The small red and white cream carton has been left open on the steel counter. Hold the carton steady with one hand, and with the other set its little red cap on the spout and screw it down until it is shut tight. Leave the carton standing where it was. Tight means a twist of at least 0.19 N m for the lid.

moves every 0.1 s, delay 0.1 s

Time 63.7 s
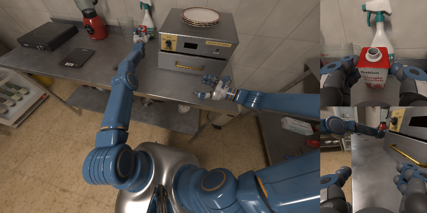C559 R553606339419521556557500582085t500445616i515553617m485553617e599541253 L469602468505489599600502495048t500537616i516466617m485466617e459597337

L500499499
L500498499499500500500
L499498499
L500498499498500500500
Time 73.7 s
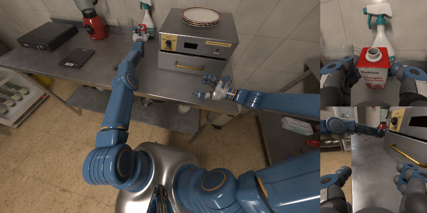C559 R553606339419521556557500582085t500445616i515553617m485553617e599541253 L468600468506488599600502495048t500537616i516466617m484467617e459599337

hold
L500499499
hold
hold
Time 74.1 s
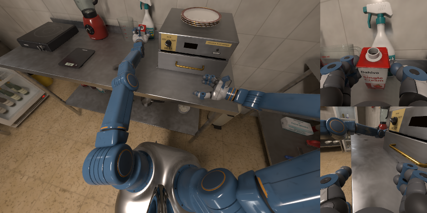C559 R553606339419521556557500582085t500445616i515553617m485553617e599541253 L468601468506488599600502495048t500537616i516466617m484467617e459599337

hold
L500499499500500501500
L500498499499500501500
L500498499498500500500
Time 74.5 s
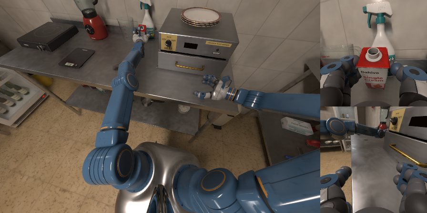C559 R553606339419521556557500582085t500445616i515553617m485553617e599541253 L468601468506489599600503495048t500537616i516466617m484467617e459598337

L500499498
L500499498499500500500
hold
hold
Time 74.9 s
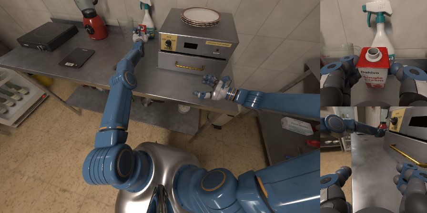C559 R553606339419521556557500582085t500445616i515553617m485553617e599541253 L468601467506491599600503495048t500537616i516466617m484467617e458595337

L500499499499500500500
hold
L500498499499500500500
L500498499499500500500
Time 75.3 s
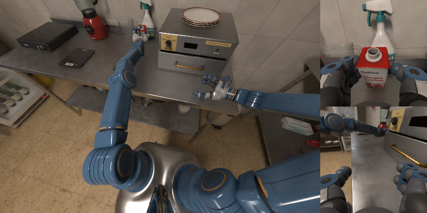C559 R553606339419521556557500582085t500445616i515553617m485553617e599541253 L468601467506492600600503495048t500537616i516466617m484467617e457594337

L500498498499500500500
L500499498498500500500
hold
Li498510497m501506498
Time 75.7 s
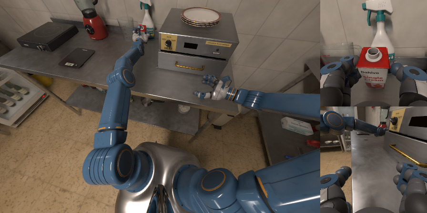C559 R553606339419521556557500582085t500445616i515553617m485553617e599541253 L468600467506495600600503495047t500537616i516466617m484467617e457592337

hold
hold
hold
L500499499499500500500
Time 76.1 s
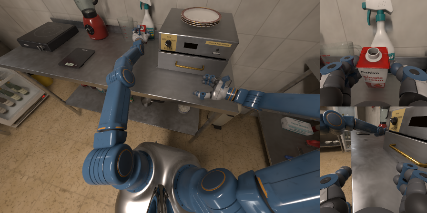C559 R553606339419521556557500582085t500445616i515553617m485553617e599541253 L468600467506495600600503495047t500537616i515466617m484467617e457592337

L500498498
L500498498498500500500
hold
L500498499499500500500
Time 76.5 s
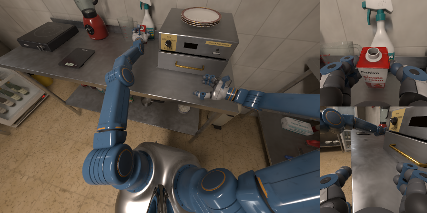C559 R553606339419521556557500582085t500445616i515553617m485553617e599541253 L468600467506497600600503495047t500537616i515466617m484468617e456589336

hold
hold
L500499499
hold
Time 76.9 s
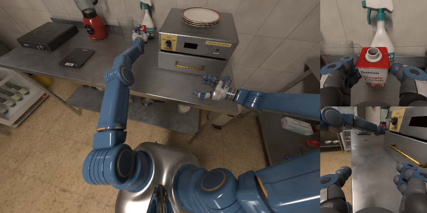C559 R553606339419521556557500582085t500445616i515553617m485553617e599541253 L468600466506498600600503495047t500537616i515466617m484468617e456589336

hold
L500499499499500500500
L500498499
L500498498499500500500
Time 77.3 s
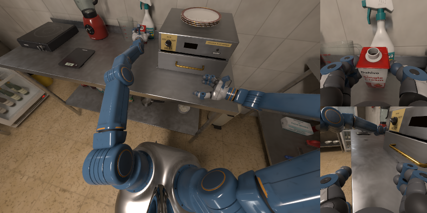C559 R553606339419521556557500582085t500445616i515553617m485553617e599541253 L468600466506499600600503495047t500537616i515466617m484468617e456588336

L500499498498500500500
L500498498
L500498499499500500500
hold
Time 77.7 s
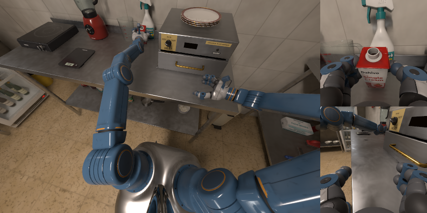C559 R553606339419521556557500582085t500445616i515553617m485553617e599541253 L468600466506501600600502494047t500537616i515466617m484468617e455586336

hold
L500499499
hold
hold
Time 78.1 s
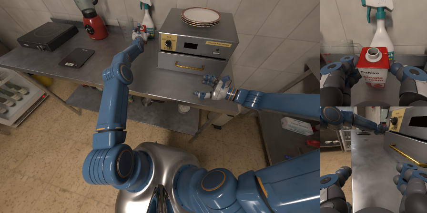C559 R553606339419521556557500582085t500445616i515553617m485553617e599541253 L468600466506502600600502494047t500537616i515466617m484468617e456586336

hold
L500498499
L500496499
L500495500i500510497m502505499
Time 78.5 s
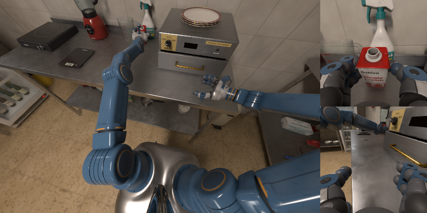C559 R553606339419521556557500582085t500445616i515553617m485553617e599541253 L468600466505502600600502494047t500537616i515466617m484468617e455585335

L500495501502500500500
L500496502504500500500
L500497504506500500500
L500497504507500500500
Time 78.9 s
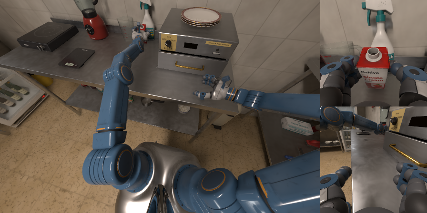C559 R553606339419521556557500582085t500445616i515553617m485553617e599541253 L468598466506500600600503494047t500537616i516466617m485468617e456587336

L500499503507500500500
L500499502506500499500
L500501501
L500502499502500500500
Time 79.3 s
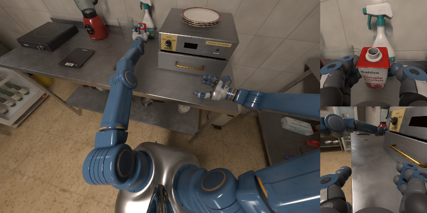C559 R553606339420521556557500582085t500445616i515553617m485553617e599541253 L468598468505490599600502495047t500537616i516466617m485468617e460598337

L500502499
L499501499
L501501499
L500500499
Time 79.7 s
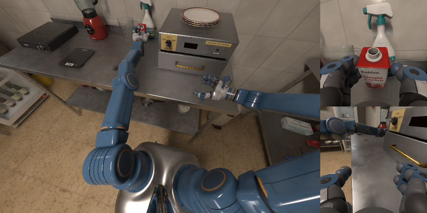C559 R553606339419521556557500582085t500445616i515553617m485553617e599541253 L468599468506489599600503495047t500537616i516466617m485468617e460598337

hold
hold
L500500499499500500500
hold
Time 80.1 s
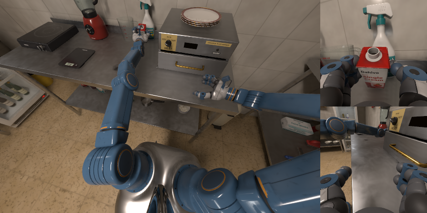C559 R553606339419521556557500582085t500445616i515553617m485553617e599541253 L468600468505489599600503495047t500537616i516466617m485468617e459598337

L500500498499500500500
L500499498498500500500
hold
L500499499498500500500
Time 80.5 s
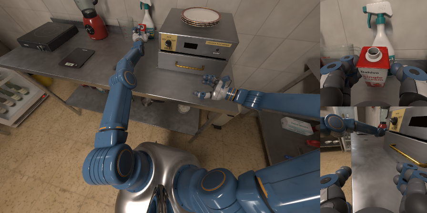C559 R553606339419521556557500582085t500445616i515553617m485553617e599541253 L468600467505491599600502495047t500537616i516466617m485467617e458595337

L500499499
L500499499499500501500
hold
L500499499
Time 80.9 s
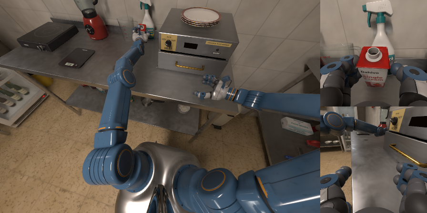C559 R553606339419521556557500582085t500445616i515553617m485553617e599541253 L468599467505494600600503495047t500537616i516466617m485468617e457593337

L500499499500500500500
hold
L500498499500500500500
hold
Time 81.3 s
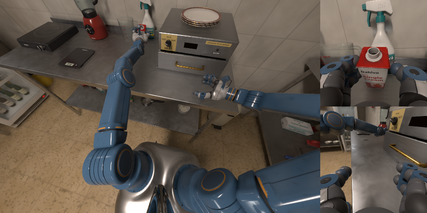C559 R553606339419521556557500582085t500445616i515553617m485553617e599541253 L468600467506494600600503495047t500537616i516466617m485468617e457592337

L500498499499500500500
L499498499
L500497498499500500500
L500498498498500500500
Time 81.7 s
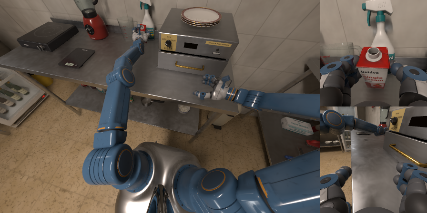C559 R553606339419521556557500582085t500445616i515553617m485553617e599541253 L468600467506496600600503495047t500537616i516466617m485468617e456591336

L500498498
L500498498499500500500i498510497m500505499
L499498498499500500500
L500498498499500500500
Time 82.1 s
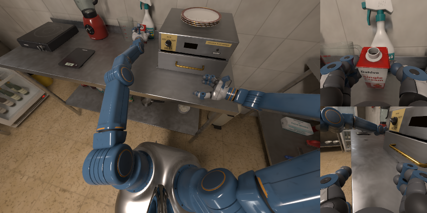C559 R553606339419521556557500582085t500445616i515553617m485553617e599541253 L468599466506498600600503494047t500537616i516466617m485468617e456588336

L500498498499500500500
L500498499499500500500
hold
hold
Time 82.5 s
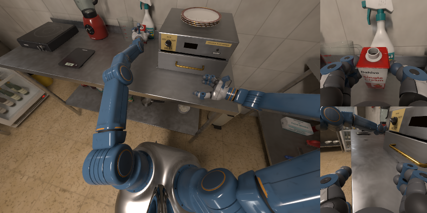C559 R553606339419521556557500582085t500445616i515553617m485553617e599541253 L468599466506501600600503494047t500537616i515466617m484468617e455587336

L501499498500500500500
L500498498499500500500
L500497498499500500500
L500498498499500500500
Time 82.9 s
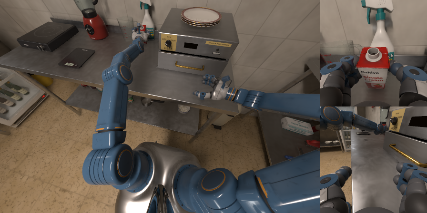C559 R553606339419521556557500582085t500445616i515553617m485553617e599541253 L468599466506502600600503494047t500537616i515466617m484468617e455585335

L500499498499500500500
L500498497499500500500
L500498497499500500500
L500498498499500500500
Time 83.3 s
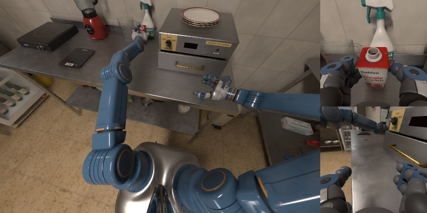C559 R553606339419521556557500582085t500445616i515553617m485553617e599541253 L468599465506504600600503494047t500537616i515466617m484468617e455583335

L500499498498500500500
L499498498
hold
L500499499500500500500
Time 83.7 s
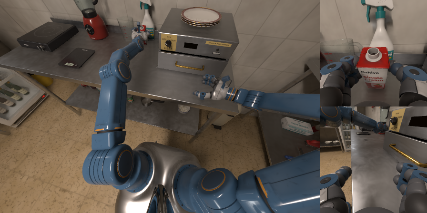C559 R553606339419521556557500582085t500445616i515553617m485553617e599541253 L468599464506506600600503494047t500537616i515466617m484468617e455581334

hold
hold
L500497499
hold
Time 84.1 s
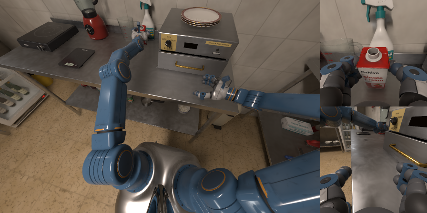C559 R553606339419521556557500582085t500445616i515553617m485553617e599541253 L468599464506507600600503494047t500537616i515466617m484468617e455581334

L500497500
L500497500
L500495499
L500493499
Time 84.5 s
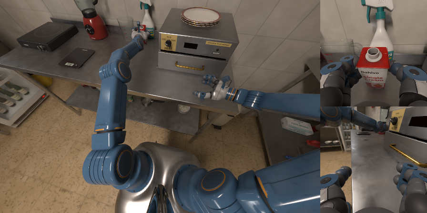C559 R553606339419521556557500582085t500445616i515553617m485553617e599541253 L468598464506507600600503494047t500537616i515466617m484468617e455580334

L500494500502500500500m502504500
L500496502503500500500
L500494504505500500500
L501490505508500500500
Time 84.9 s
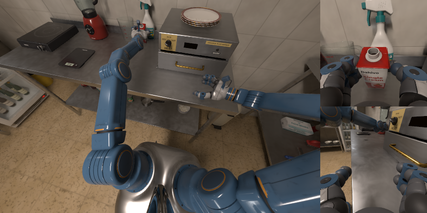C559 R553606339419521556557500582085t500445616i515553617m485553617e599541253 L468596465506505600600503494047t500537616i515466617m484468617e455581335

L500489505508500499500
L499490505507500499500
L499492503506500500500
L500495501
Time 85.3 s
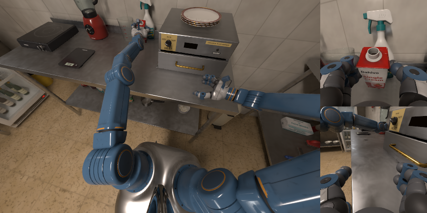C559 R553606339420521556557500582085t500445616i515553617m485553617e599541253 L468592467506494600600503494047t500537616i515466617m485468617e457589336

L500496500502500500500
hold
hold
hold
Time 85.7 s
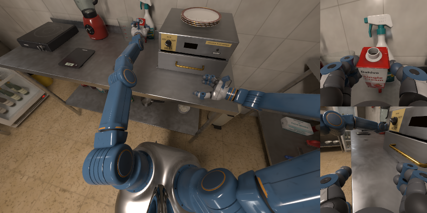C559 R553606339419521556557500582085t500445616i515553617m485553617e599541253 L468591468506491599600503495047t500537616i515466617m485468617e458592337

L501502499500500500500
L502505500
L502508500499500500500
L502510499498500500500
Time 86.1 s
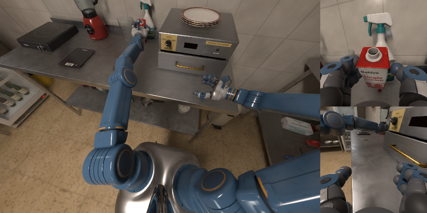C559 R553606339419521556557500582085t500445616i515553617m485553617e599541253 L468593468506492599600503495047t500537616i515466617m485468617e459593337

L501509499
L501509499499500500500
L501508500
L500504499
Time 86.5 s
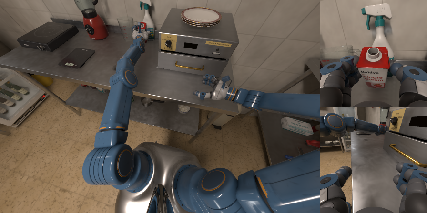C559 R553606339419521556557500582085t500445616i515553617m485553617e599541253 L469598468506495600600503494047t500537616i515466617m485468617e459595337

L500502499
L499500499
L500500499
L500500499
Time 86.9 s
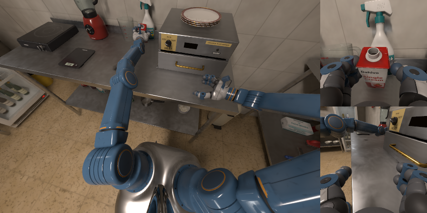C559 R553606339419521556557500582085t500445616i515553617m485553617e599541253 L469599468506495600600503494047t500537616i515466617m485468617e459595337

hold
hold
hold
hold
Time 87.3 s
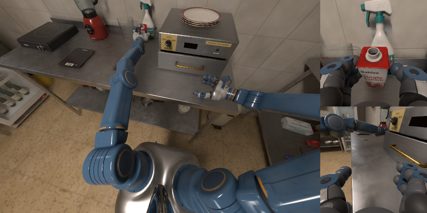C559 R553606339419521556557500582085t500445616i515553617m485553617e599541253 L469599468506495600600503494047t500537616i515466617m485468617e459595337

L500499499499500500500
L500499498
L500499498499500500500i500510497m500505499
L499499498499500500500
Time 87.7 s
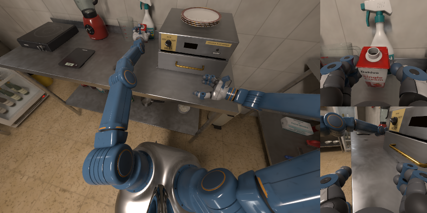C559 R553606339419521556557500582085t500445616i515553617m485553617e599541253 L469599468506496600600503494047t500537616i516466617m485468617e458593337

L500499498498500500500
L500499499
hold
hold
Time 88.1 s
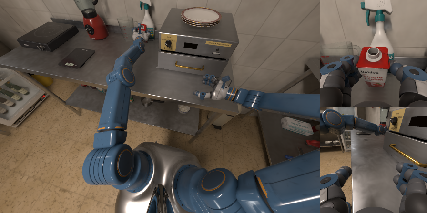C559 R553606339419521556557500582085t500445616i515553617m485553617e599541253 L469599467506498600600503494047t500537616i516466617m485468617e457591337

hold
L500499499
L500499498499500500500
hold
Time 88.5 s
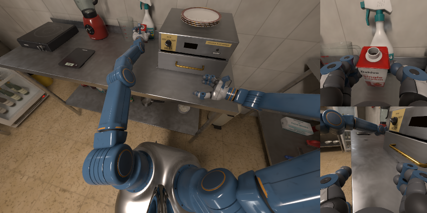C559 R553606339419521556557500582085t500445616i515553617m485553617e599541253 L469599467506498600600503494047t500537616i516466617m485468617e457591337

L500499498499500500500
hold
L500498499499500500500
hold
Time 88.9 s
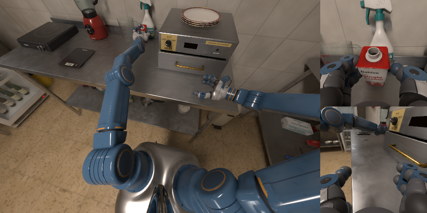C559 R553606339419521556557500582085t500445616i515553617m485553617e599541253 L469599467506500600600503494047t500537616i516466617m485468617e456588336

hold
L500499499
hold
hold
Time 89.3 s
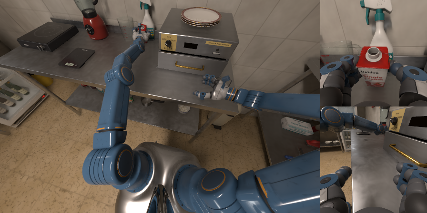C559 R553606339419521556557500582085t500445616i515553617m485553617e599541253 L469599466506500600600502494047t500537616i516466617m485468617e456588336

L499499499499500501500
hold
L500499498499500500500
L500499498499500500500i498510496
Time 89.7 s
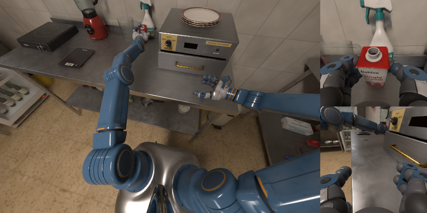C559 R553606339419521556557500582085t500445616i515553617m485553617e599541253 L469599466506502600600503494047t500537616i516466617m485468617e456587336

L500498498499500500500
L500499498498500500500
hold
hold
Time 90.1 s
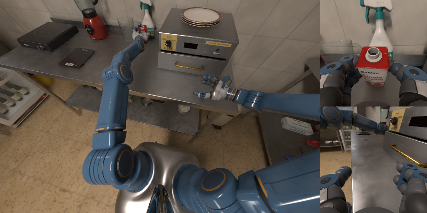C559 R553606339419521556557500582085t500445616i515553617m485553617e599541253 L469599465506504600600503494047t500537616i515466617m485468617e456584335

hold
L500498499
L500498498499500500500
L500498498
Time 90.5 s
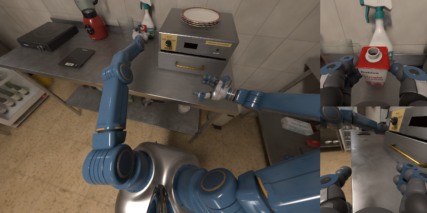C559 R553606339419521556557500582085t500445616i515553617m485553617e599541253 L469599465506504600600503494047t500537616i515466617m485468617e456584335

L500498498499500500500
L500499498499500500500
L500498498499500500500
hold
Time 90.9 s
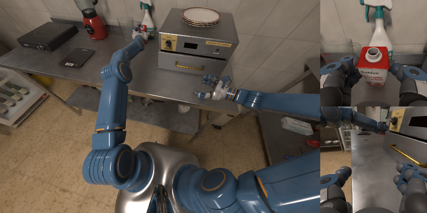C559 R553606339419521556557500582085t500445616i515553617m485553617e599541253 L469599465506507600600503494047t500537616i515466617m484468617e455582335

hold
L500499499
hold
hold
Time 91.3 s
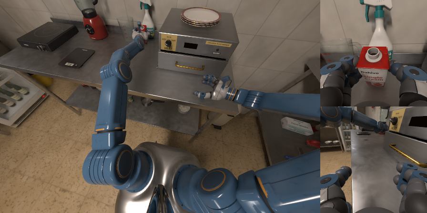C559 R553606339419521556557500582085t500445616i515553617m485553617e599541253 L469599464506507600600503494047t500537616i515466617m484468617e455581335

L500498499500500500500
L500498498499500500500
hold
L500498498499500500500
